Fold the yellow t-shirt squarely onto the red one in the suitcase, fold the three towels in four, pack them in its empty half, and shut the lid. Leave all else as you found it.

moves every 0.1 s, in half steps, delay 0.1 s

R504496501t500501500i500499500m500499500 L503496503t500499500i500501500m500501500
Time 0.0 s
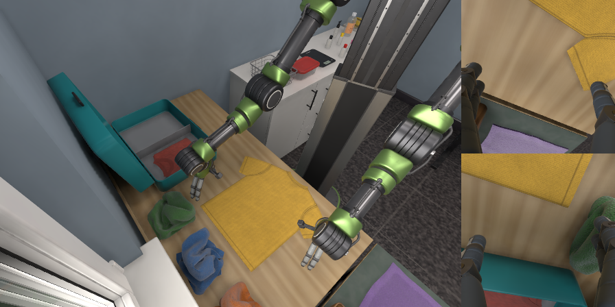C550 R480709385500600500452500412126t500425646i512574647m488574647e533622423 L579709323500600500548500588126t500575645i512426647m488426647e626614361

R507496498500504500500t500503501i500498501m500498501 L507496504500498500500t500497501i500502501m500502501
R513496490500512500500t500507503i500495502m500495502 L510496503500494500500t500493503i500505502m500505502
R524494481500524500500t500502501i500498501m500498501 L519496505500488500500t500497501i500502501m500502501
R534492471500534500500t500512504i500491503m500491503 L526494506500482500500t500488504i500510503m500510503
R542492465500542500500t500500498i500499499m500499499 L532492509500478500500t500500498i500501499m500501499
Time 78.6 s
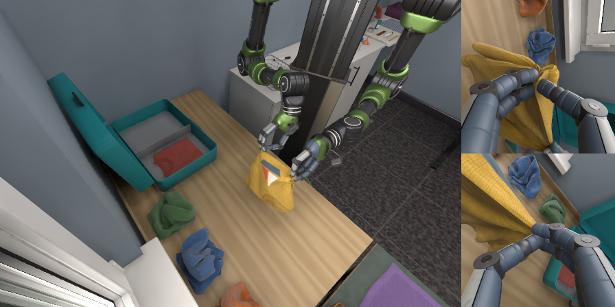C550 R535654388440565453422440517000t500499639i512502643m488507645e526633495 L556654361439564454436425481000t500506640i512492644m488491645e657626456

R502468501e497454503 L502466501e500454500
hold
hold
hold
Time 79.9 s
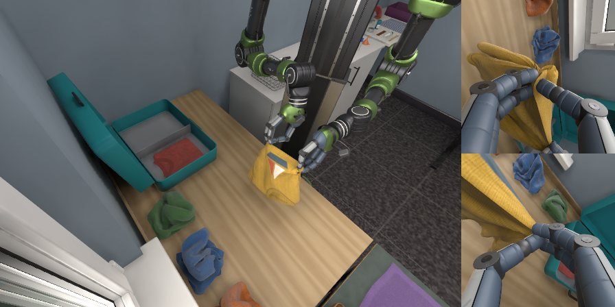C550 R542652395443569455419443514000t500499639i512502643m488507645e522626497 L563652368443569456432430477000t500506640i512492644m488491645e662616463

R554528548509502487500 L557528550511500488500
R555528546510502485500 L557528547512500486500
R555528546512500484500 L556528549512500484500
R557530547515500483500 L557530547512500484500
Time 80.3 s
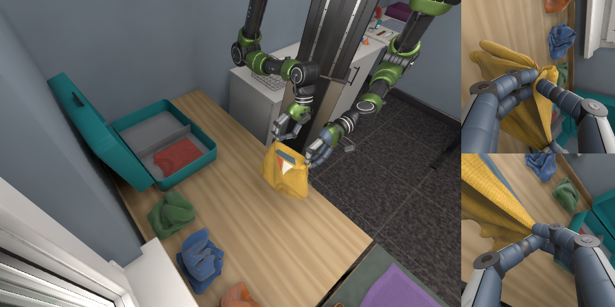C550 R551657402448575459415448512000t500499639i512501643m488507645e519625497 L572657375447575461428436473000t500506640i512492644m488491645e664610472

R557532547515500483500 L557530547513500482500
R555532546515500483500 L557532545513500482500
R555532546513500482500 L557532545515500483500
R555532543513500482500 L555534543515500483500
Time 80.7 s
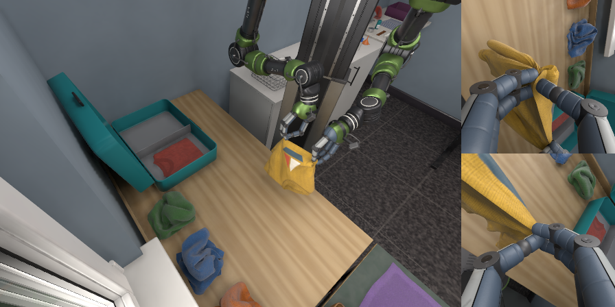C550 R560662410455582465411455508000t500499639i512501643m488507645e517625497 L581662383455583466422445469000t500506640i512492644m488491645e663605480

R554536542513500482500 L554536542513500485500
R548542539513500482500 L549540541513500482500
R542546534513500482500 L542546534513500482500
R530552526513500482500 L531552525513500482500
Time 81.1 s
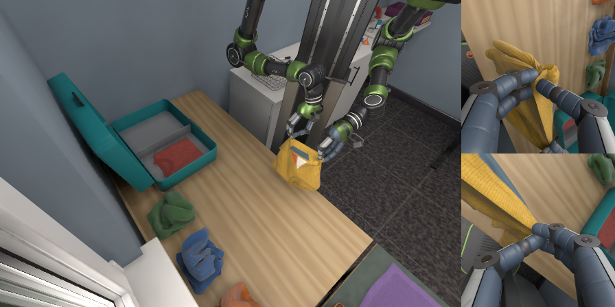C550 R569668417463588471407463505000t500499639i512501643m488507645e515625496 L590668390463588472418454466000t500506640i512492644m488491645e656601488

R519556514513500485500 L519556514513500485500
R503560500511500488500 L503560500511500488500
R488562489508500491500 L488560489
R475562480 L476562479505500494500
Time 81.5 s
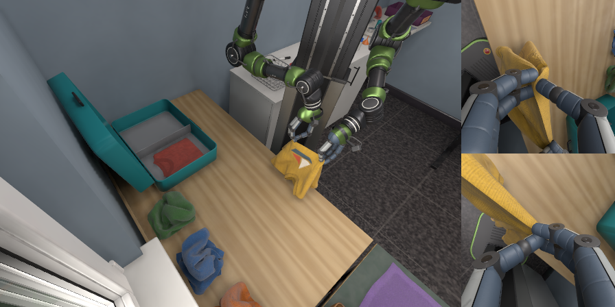C550 R572677419470593477405470503000t500499639i512501643m488507645e515625497 L593677392470593478415464463000t500506640i512492644m488491645e658604484

R466562472502500494500 L466562472504500495500
R458560469502500494500 L460560467505500494500
R455558466504500493500 L455558466504500493500
R454556465507500492500 L454556465504500493500
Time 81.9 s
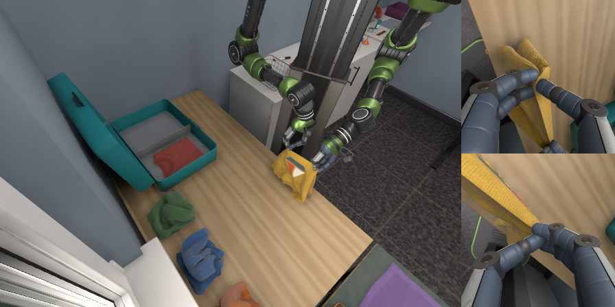C550 R567687415473594479404473503000t500499639i512501643m488507645e519625500 L588687388473594481414467462000t500506640i512491644m488491645e662611472

R454556465507500492500 L452556463505500491500
R454554462507500492500 L452554463507500492500
R452554463505500491500 L451554462507500492500
R452554463505500491500 L451552462507500492500
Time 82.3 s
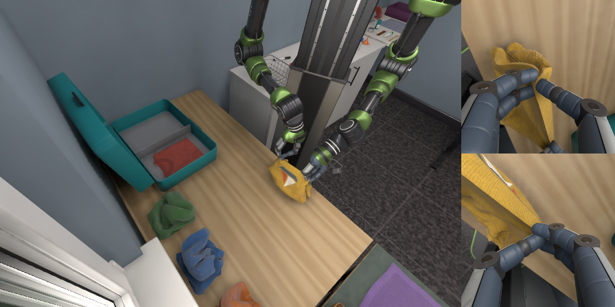C550 R559696409477596483403477502000t500499639i512501643m488507645e525626498 L580696382477596483412472461000t500506640i512491644m488491645e659618459

R451554462505500491500 L451552462507500492500
R451552462507500492500 L451550462507500492500
R449550461507500492500 L451550462505500491500
R449550461507500492500 L449550461505500491500
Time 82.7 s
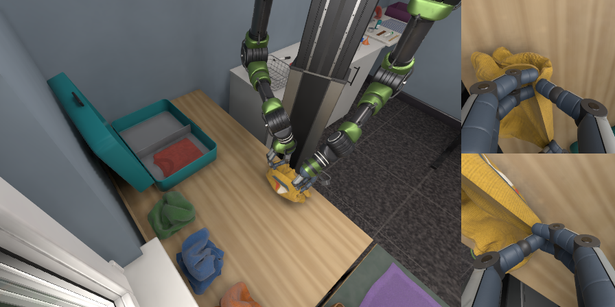C550 R552705403482597486402482501000t500499639i512501643m488507645e531628493 L573705376481597487411477460000t500506640i512491644m488491645e652624448

R448550462507500492500 L449550461506500490500
R449548461507500492500 L449548461508500491500
R449548461507500492500 L449546461508500491500
R449546461508500491500 L448546459508502491500
